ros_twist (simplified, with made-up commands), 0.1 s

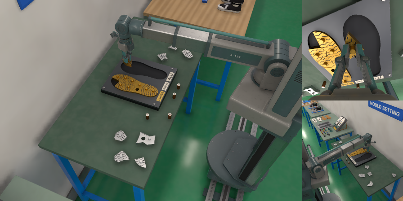R 734 239 959, 0 0 -100, -8 -100 1, 13. Base. Camera -13 1063 2009, 36 -50 -79, -82 -58 -1

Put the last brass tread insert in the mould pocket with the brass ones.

twist: {linear: {x: -0.003, y: 0.242, z: -0.030}, angular: {x: -0.01, y: 0.02, z: -1.10}}
gripper: {position: 0.000}
cmd_vel: {linear: {x: 0.000, y: 0.000}, angular: {z: 0.00}}
